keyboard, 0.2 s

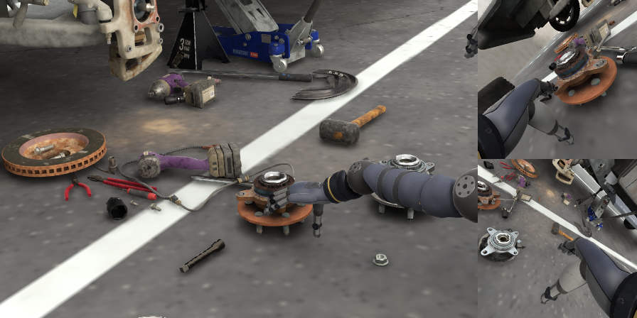R 580 489 1610, 0 100 0, -68 0 73, 96, tips 15 -12 123, 21 106 124, 4 106 125, -13 107 122, -28 104 102. L 87 786 1390, -32 93 16, 83 36 -42, 96, tips 15 12 123, 20 -111 122, 4 -106 125, -13 -107 122, -28 -104 102. Camera 853, -2 41 91, 100 5 0

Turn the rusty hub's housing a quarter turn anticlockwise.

L> d27 w4 index 0 1 0
